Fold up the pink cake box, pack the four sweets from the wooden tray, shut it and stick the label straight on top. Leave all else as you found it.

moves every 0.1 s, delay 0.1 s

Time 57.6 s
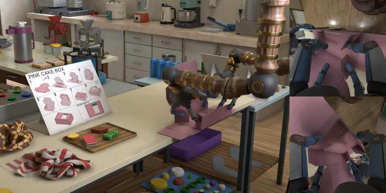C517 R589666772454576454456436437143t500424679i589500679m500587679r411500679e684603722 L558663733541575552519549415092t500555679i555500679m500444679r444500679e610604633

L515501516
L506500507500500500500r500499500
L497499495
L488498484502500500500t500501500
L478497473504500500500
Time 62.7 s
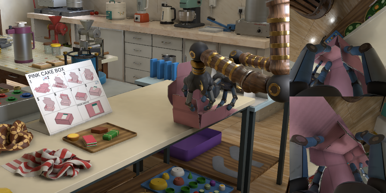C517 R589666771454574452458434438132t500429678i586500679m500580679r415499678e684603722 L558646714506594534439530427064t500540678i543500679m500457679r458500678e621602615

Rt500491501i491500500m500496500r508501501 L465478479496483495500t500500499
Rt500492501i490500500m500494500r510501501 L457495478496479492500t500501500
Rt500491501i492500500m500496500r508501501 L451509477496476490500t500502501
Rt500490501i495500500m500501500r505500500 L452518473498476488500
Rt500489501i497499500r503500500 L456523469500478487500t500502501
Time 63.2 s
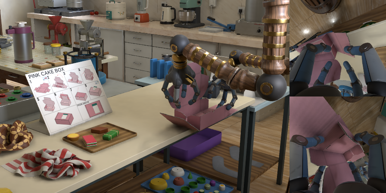C517 R589666771453575452458434438127t500429678i582501679m500576679r418501679e684603722 L537643703508595531473532409065t500541678i543500679m500457679r458500678e615603624

Ri498499500m500503500r502499500 L462527465502481485500
Rt500488501m500502500 L468531465505484484500
Rm500502500r501500500 L481537477508490486500
Ri498500500m500502500 L494541493510496488500
L506537507511500490500
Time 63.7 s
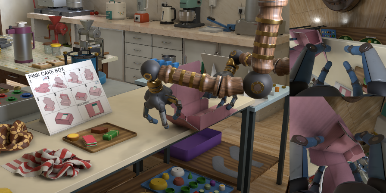C517 R589666771454575452458434438131t500429679i583500679m500580679r417500679e684603722 L521663689527584546512545411066t500543679i543500679m500457679r458500678e603603632

L514528516511501491500
Ri498500500 L521514524509501492500
Rt500488500r502500500 L525501529508501493500
Rm500501500 L527490530507501495500
L527482529505501497500
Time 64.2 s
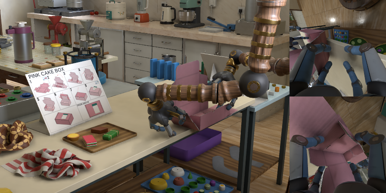C517 R589666771454575452458434438132t500429678i584500678m500580679r415500679e684603722 L531670701540571558517557419066t500543679i543500679m500457679r458500678e602603634

L525480528500500500500
L523483526496499503500
L521486523494499506500
L519489520493499507500
L516491516493499506500
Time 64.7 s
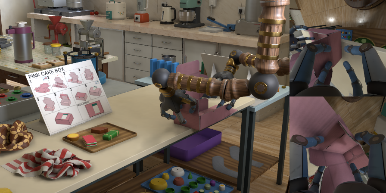C517 R589666771453574452458434438132t500429678i584500678m500581679r415500679e684603722 L543661715535576555515553417066t500543679i542501679m500457679r458500678e610604629

L513493515494499505500i501499500
L514498516496500504500
L516502517497500503500i506495502
L511502512i509494504m503497501
Rt500490501i496500501m500498500r506501501 Li510495504m501499500
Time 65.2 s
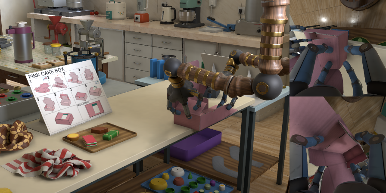C517 R589666771454575452458434438133t500428678i584500678m500581679r415499679e684603722 L550659723529583547512546412066t500543679i538501677m500457679r458500678e613604627

Rt500491501i495500501m500497500 Li510496504
Rr507500500 Li509497503
Rt500490501m500499500r506500500 L501501499i508499502
Ri496500500r505500500
Rt500489501i497500500m500501500 Li505501501
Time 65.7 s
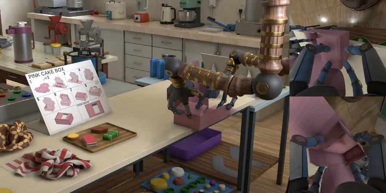C517 R589666771454575452458434438130t500429678i583500679m500579679r415500679e684603722 L550659723529583548512546412066t500543679i545497679m501457679r458500678e613604627

Rm500502500r504500500 Li504502501
Ri498500500
Rr503500500 Li502503501
Rt500488501m500501500 L502502500498500502500i502504501
L506505505492499507500i501504501
L509507509486498512500i501505501
Rt500490500i495500500m500498500r506500500 L510509509483498515500i500504500
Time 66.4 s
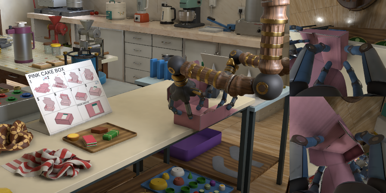C517 R589666771454575452458434438132t500428678i584500679m500580679r415500679e684603722 L551661724523588541511540409066t500543679i545499679m500457679r458500678e613604627

Rt500491500i493500500m500496500r508500500 L507509507481498516500
L505511505482497516500
Rt500491501i495500501m500498500r506500501 L503513504485498514500i500501500
Rt500490501i496500501m500501500r505500501 L500517502489499510500i499500500
Rt500489501i497499500m500502500r504500500 L497517501493499507500t500497500i497499500m500503500r502500500
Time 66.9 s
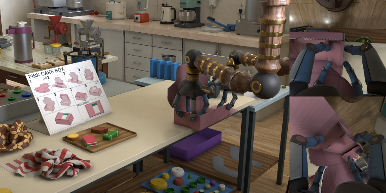C517 R589666771454575452458434438129t500429678i583501679m500577679r416500679e684603722 L553667727497599512507512401066t500543679i545502679m500457679r458500678e612604630

Ri498499500m500503500r503500500 L497511499496499503500t500495500i494499500m500505500r504500500
L497503498t500495500i499499500
L497499498500500499500t500495500m500505500r504500500
Rt500488501m500501500r503500500 L496499498501501498500t500495500m500505500r504500500
Ri498500500m500501500 L496499497501500498500t500495500m499500500r504500500
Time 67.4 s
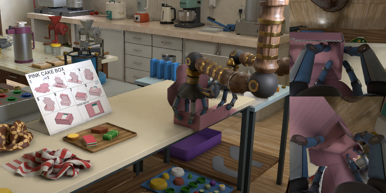C517 R589666771454575452458434438131t500429678i583500679m500580679r416500679e684603722 L551671726495600507508508401054t500535679i544499680m502461680r463500679e610604633

L497499497500500498500t500495500r504500500
Rm500501500 L497499498500500498500t500495500r504500500
Rr502500500 L496499498501500498500t500495500r504500500
Ri498500500 L497499499t500495500r504500500
L497499500501500499500t500495500r504500500
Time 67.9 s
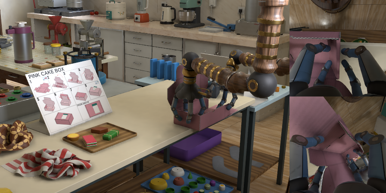C517 R589666771454575452458434438132t500429678i583500679m500580679r416500679e684603722 L549671726498600508508508401049t500528679i545499679m503460680r468500679e609604634

L497499501501500499500t500495500r504500500
L497500501501500499500t500495500r504500500
L497500501501500499500t500495500r505500500
L498500501r505500500
Lt500500499r505500500
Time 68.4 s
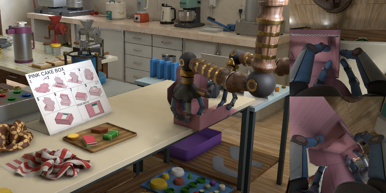C517 R589666771454575452458434438132t500429678i583501679m500581679r415500679e684603722 L548670726501599510508510401042t500522680i545499679m503460679r474500679e609604635

L500500500t500501499r505500500
Lr505500500
Lr505500500
Lt500493497i489501496m497511496r509500495
Lt500487493i479501492m497521491r518500489
Lt500485492i476501490m498524489r521499486
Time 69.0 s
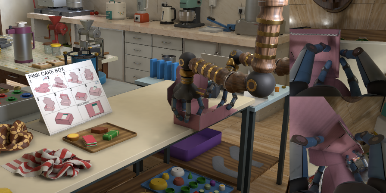C517 R589666771454575452458434438132t500429678i583500679m500581679r415500679e684603722 L548671727500599510508510401037t500520678i540499678m502463678r481501678e608604635

L501500500t500490495i489500496m499515494r515498491
Li495502498m497509496r510496494
Lt500490495i494504498m495510496r512496493
Lt500486492i488505495m494516493r518496489
Lt500481488i480506491m494523488r524496484
Lt500481487i480506490m494524487r524496483
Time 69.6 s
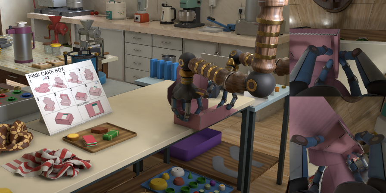C517 R589666771454575452458434438132t500429678i584500679m500581679r415499679e684603722 L548671726501599510508510401026t500516676i531497675m504471676r487503675e608604635

L502500500500500500500i479507490m493524487r524495483
L502500501i481507490m492522488
Li481508490r523494484
hold
Lt499481487i481509491m491522488r523493484
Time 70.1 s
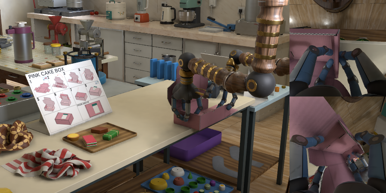C517 R589666771454575452458434438132t500428678i584500679m500581679r415499679e684603722 L547671726501599511508511401024t500516676i530497675m504473675r488504674e608604635

hold
Lt499480486i482510490
hold
Lt499480486i482511490m490521488r523492483
hold
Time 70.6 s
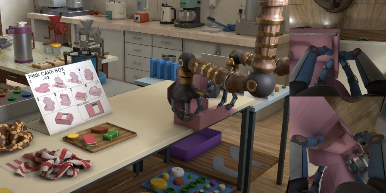C517 R589666771454575452458434438132t500428678i584500679m500581679r415499679e684603722 L547671726501599511508511401023t500516676i530498675m504473675r488504674e608604635

Lt499480486i483512491m489521488
hold
Lt499480486i486510492m491519489r523492483
Lt499481487i489508494m493516491
hold
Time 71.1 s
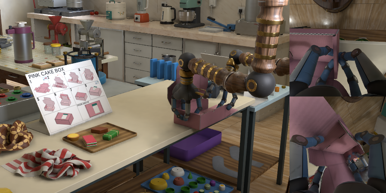C517 R589666771454575452458434438132t500428678i584500679m500581679r415499678e684603722 L547671726500599510508510401014t500512674i524503672m499478672r489502673e608604635

Ri498500501m500501500 Lt499487491i495506498m495510495r516494490
Rt500486501i501500501m500504500r500501501 Lt499490493i500506500m494505498r512494493
Rt500483500i505500500m500508500r496501500 Lt498492494i503506501m494502499r508494495
Rt500482501i506500500m500509500r495501501 Lt498493496i506505502m495500500r506495497
Rt500479500r496501500 Lt498494496i506504502m495499500r504495498
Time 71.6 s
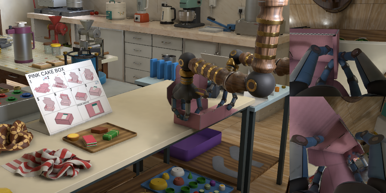C517 R589666771454575452458434438138t500428679i587500679m500586679r412499679e684603722 L547671726500599510508510401016t500513674i527505674m499477673r489501673e608604635

Rt500476500r497501500 Lt499495497i503501502m495498501r504496499
Rt500473499 Lt499495497i501499501r505497498
Rt500470498 Lt499497498i495493498m497500500r506499497
Rt500467497 Lt499497498m499501499
Rt500465496 Lt499495498i494495497m499503499r508499496
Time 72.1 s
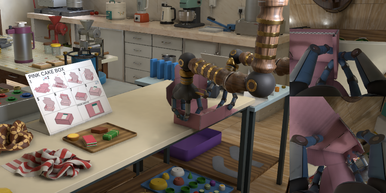C517 R589665771454575453457434438146t500425680i590500679m500590679r409500679e684603722 L547671726500599510508510401019t500513674i528501674m498474675r489501674e608604635

R502504498t500463495 Lt499495498i497499499m500503499r507499497
R503493496t500462494 Lt499495498i499500500m500502500
R507486500t500463492 Lt500497499i499500500m498503499r505499498
R516489513t500472492 Lt500499500i502500501m497501500r504499498
R524494524t500488496 Lt500500501i503500502m501502499r502500499
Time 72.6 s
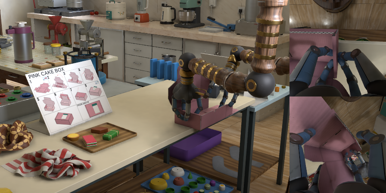C517 R590660771453574452458434438178t500393676i590500679m500590679r408500679e683603720 L548671727501599510508510401019t500512675i526500673m499474675r489500675e608604635

R529497530t500501500r501500500 Lt500499500r503500499
R528498530t500511503 Li501500501m501503499
R522499524t500519505 Lt500500501i503500501m500500501r501500500
R515499516t500518504 Lm499499501
R507499507t500512503
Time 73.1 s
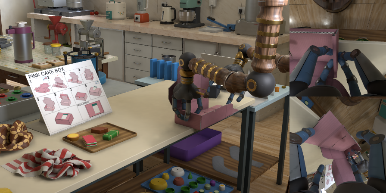C517 R603659786453573451459432439170t500401677i590500679m500590679r409500679e687603729 L548671727501599510508510401021t500513677i530500675m501473676r489501676e608604635

Lm499501500
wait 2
Li500500501
hold
Lt500499500
hold
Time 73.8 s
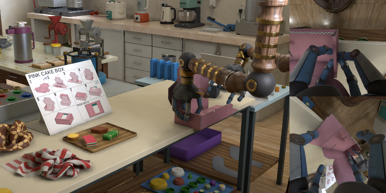C517 R604659787453573451458432439162t500409679i590500679m500590679r409500679e688603730 L548671727501599510508510401021t500513677i531500677m500473677r488500676e608604635

Li499500500r502500500
hold
Lt500498499m500502499r503500499
Li499500500
hold
hold
Lm499502500
hold
hold
Lr503500499
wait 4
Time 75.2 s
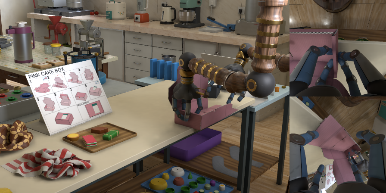C517 R604659787453573451458432439162t500409679i590500679m500590679r409500679e688603730 L548671727501599510508510401019t500513677i530500677m501474677r489500677e608604635

hold
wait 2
R501499499500501500500i499500500m500499500r502500500 L500500499
R503494496503503498500t500505500i494500500m500494500r507500500e504501491 L497500502500502500500
R506488492506506496500t500510500i489500500m500489500r512500500e510501482 L493500506500504500500
R508483487509508493500t500511500i489500500m500489500r512500500e517501474 L490501509500504500500
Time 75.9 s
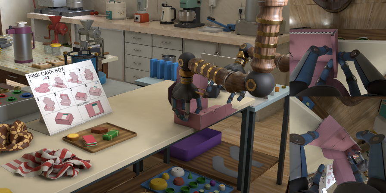C517 R604659787452573452458432440156t500412679i587500679m500587679r413500679e687603730 L547671728501599510506510401019t500513677i530500677m501474677r489500677e608604636

R513479485511511490500t500508500i489500500m500489500r512500500 L489501510500505500500
R518477481513514488500t500505500i489500500m500489500r512500500 L490501509500505500500
R521475477515516486500t500505500i488500500m500488500r512500500 L491500508501505500500t500497499i498500499m499503499r504500498
R519476469515517486500t500506500i488500500m500488500r512500500 L495500505t500498499i499500499m499502499r503500498
R514478460514518487500t500508500i488500500m500488500r512500500 Lt500497499i498500499m499503499r504500498
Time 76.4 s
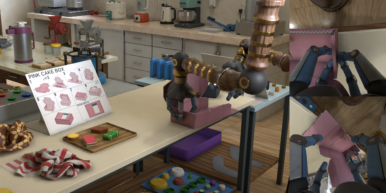C517 R603654782453580462448440439123t500425679i568500679m500568679r433500679e690603719 L541671733502599511497511401018t500512677i529500676m501474677r489500677e603603643

R507481451512518488500t500510500i488500500m500488500r511500500 Lt500498499i500501500m499501499r503500498
R498485444510517491500t500511500i495500500m500495500r505500500 Lt500497499i499500500m499503499r504500498
R490490443507515494500t500512500i495500500m500495500r504500500 Lt500496498i498500499m499504498r506500497
R485496450504511497500t500501499i497500499m500497499 Li497500499m499505498
R484499457502508498500t500503499i491500498m500491498r509500498 Lt500496498i496501499r507500497
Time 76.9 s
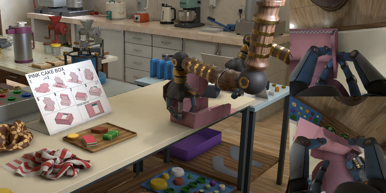C517 R600649758458589484426456448098t500439679i557500679m500557679r443500679e708601702 L541671733502599511497511401017t500512677i528499676m501475677r489500676e603603643

R484499459501507499500t500504500i499500500m500499500r501500500 Li497501499m499505498
R484499459502507499500t500504500i497500500m500497500r503500500 Lm499505498
R484500458503506499500t500500501i503500501m500503501r497500501
R482504459506501502500t500500501 Li498500499
R479508460509495505500t500502500e509497492
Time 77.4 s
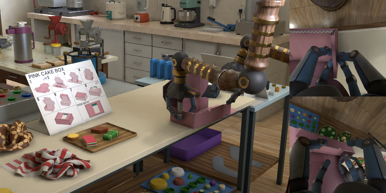C517 R592649738459591493420460455093t500441679i554500679m500554679r446500679e713599697 L541671733502599511497511401017t500511677i527500676m501475677r490500677e603603643

R478513461512490506500
R476516463515487508500
R475518463516486509500t500501500
R476518463516485509500
R476516470513487508500
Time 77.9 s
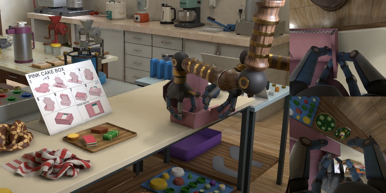C517 R578657718447585506437466430092t500444679i555500679m500555679r445500679e717598696 L541671733502599511497511401017t500511677i527499676m501475677r490500677e603603643

R477514479509491506500e491504513
R478512490505495503500
R481511498
R488507502
R496502501
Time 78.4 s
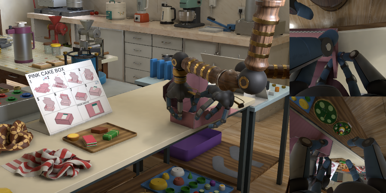C517 R565664710441580510448471420092t500444679i555500679m500555679r445500679e712600702 L541672733502599511497511401017t500511677i527499676m501475677r490500677e603603643

Lm498505498
hold
R501499500
hold
hold
hold
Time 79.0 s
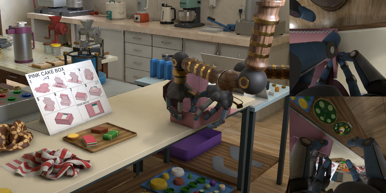C517 R565664710441580510448471420092t500444679i555500679m500555679r445500679e711600702 L541671733502599511497511401016t500511677i527499676m501475677r490500677e603603643

hold
R501500501
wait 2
R504503504500499501500
R506507509500497501500
R506510507
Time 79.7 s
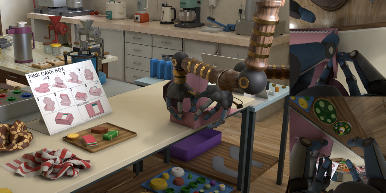C517 R565665711441580509448471419092t500444679i555500679m500555679r445500679e711600702 L541671733502599511497511401016t500511677i527499676m501475677r490500677e603603643

R504511503 Lm498505497
R503512501r500499500
R502515501r501497501 L501500500
Rr503495501 Lt500495497m498506497r508500495
R500511500r505494502 Lt500494497i497501499m498507497r509500495
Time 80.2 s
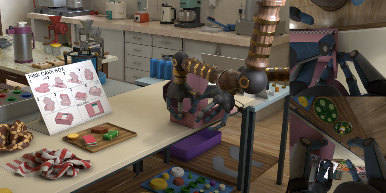C517 R567669714438578509451471418092t500444679i555500679m500555679r440506677e714600702 L541671733502599511497511401016t500511677i526499675m501476676r489500677e603603643

R498509500r506493502 Lt500493496i496501498m498508496r511500493
R498509499r507492502 Li495501498m498508496
Rr508492502 Lm498508496
Rr510491501
Rr512490500 Li497500499m497508496
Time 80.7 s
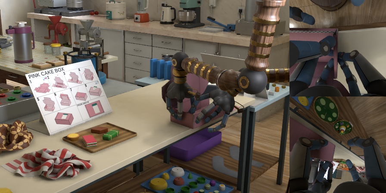C517 R567670714437577510451470418092t500444679i555500679m500555679r437504679e714600701 L541672733502599511497511401015t500511677i525500675m501476676r490500677e603603643

Rr515490500
Rr515491499 Li498501499m496508496
Rr516491499 Lr512500493
Rr517492498
Lm495508496
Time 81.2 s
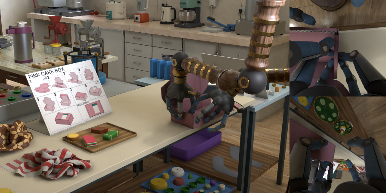C517 R566670714437577510451470418092t500444679i555500679m500555679r439500680e713600702 L541672733502599511497511401015t500511677i524499675m502476676r490500677e603603643

R501507499r518493497
R503501500r519493497
R505494500r519494496
R501489497r518497496 Lt500495497i500501500m495506497r509500495
R497486496r504500498 Lt500496498i501501501m495505498r507500497
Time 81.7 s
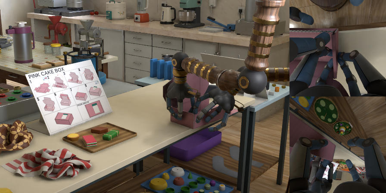C517 R567668714439578509451471418092t500444679i555500679m500555679r450493679e714600702 L541672733502599511497511401015t500511677i525499675m502477676r490500676e603603643

R498491496r499501500 Li502501501m495504498r506500497
Rr490506502
Rr490506502 Li500501500
Rr492505501 Li499501499r507500495
Lr507500496
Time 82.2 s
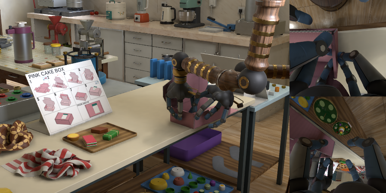C517 R566665713440580508450471418092t500444679i555500679m500555679r449498678e712600702 L541672733502599511497511401016t500511677i527499676m501476676r490500677e603603643

hold
Li500501500
Rr499500500
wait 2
R500506500
R500513500 Li499502500
R501514501
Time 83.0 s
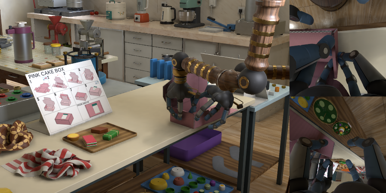C517 R566667713440580508450471418092t500444679i555500679m500555679r444500679e712600703 L541672733502599511497511401015t500511677i527499676m501476676r489500677e603603643

R503514501 Lm496504498
R503513500
Lt500495497i498501499m496506497r509500495
Rr506494502 Lt500494496i496501498m496507496r511500494
R499508501498499496500r508494502 Lt500493496i495501498m496509496r512500493
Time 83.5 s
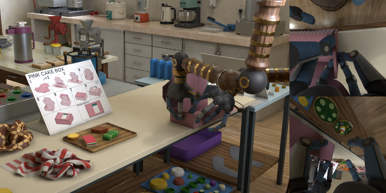C517 R567669713437577510451471418092t500444679i555500679m500555679r439504677e714600702 L541672733502599511497511401015t500511677i526500676m500476676r489500677e603603643

Rr509493502
Rr511492502
Rr513493501
Rr515493500
Rr517494499 Lm496507496
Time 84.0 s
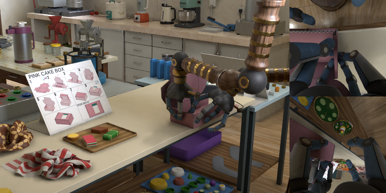C517 R566669714437577509451471418092t500444679i555500679m500555679r436501681e713600702 L541672733502599511497511401015t500511677i525500675m500477676r489500677e603603643

Rr518494498 Li498500499
Rr517496497
R502502498r518496497
R503491495r518496496
R510481493r519498496 Li498501499
